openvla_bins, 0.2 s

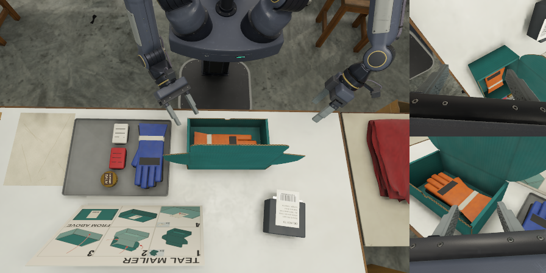R -61 -68 871, 48 85 23, -78 53 -33, 64. L 372 -92 853, -46 56 70, -29 65 -71, 96. Base. Camera 1741, 3 -31 -95

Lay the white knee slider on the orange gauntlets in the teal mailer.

89 128 129 120 134 140 148 126 130 126 118 132 136 223 128 128 128
